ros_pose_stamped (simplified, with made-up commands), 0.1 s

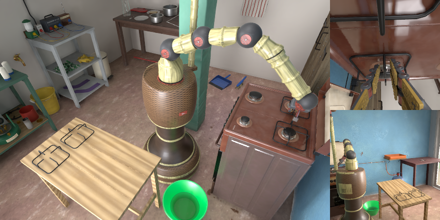R 558 563 833, -39 57 -72, -83 -56 1, 24. Base. Camera 1055 -500 1658, -69 30 -66, 44 90 -4
pose: {position: {x: 0.5583, y: 0.5626, z: 0.8326}, orientation: {x: -0.819, y: 0.438, z: 0.330, w: 0.170}}
gripper: {position: 0.0240}
base: {forward: 0.0000, left: 0.0000, turn_left: 0.000}

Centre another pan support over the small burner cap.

pose: {position: {x: 0.5633, y: 0.5532, z: 0.8592}, orientation: {x: -0.815, y: 0.445, z: 0.329, w: 0.172}}
base: {forward: 0.0000, left: 0.0001, turn_left: 0.000}
